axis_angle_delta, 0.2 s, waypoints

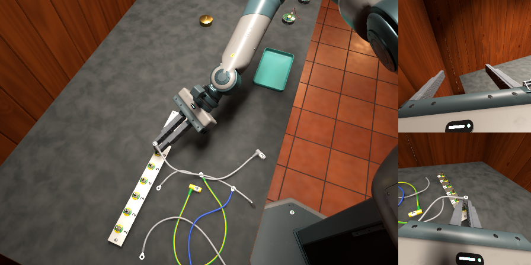R 434 -397 57, 81 29 -52, 34 -94 1, 13. L 619 -16 327, 63 -76 -14, -77 -64 -1, 128. Camera 402 -55 723, -11 -47 -88, -97 24 0

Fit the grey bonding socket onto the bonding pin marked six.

right position: 0.1 0.0 -0.9; gripper: 0.0
left position: 0.0 0.0 0.0; rotation: -0.71 -0.65 0.26 0.1
